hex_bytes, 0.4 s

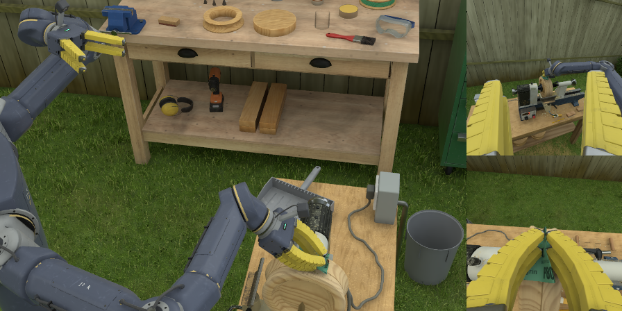R 139 1099 904, 75 65 -15, -24 4 -97, 2. L -350 758 1277, 83 7 -55, -53 -20 -82, 110. Camera 1515, -3 65 76, 100 5 0

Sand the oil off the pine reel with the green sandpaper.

84081F71D80D89B69DF6B8007FE7FD802800800000
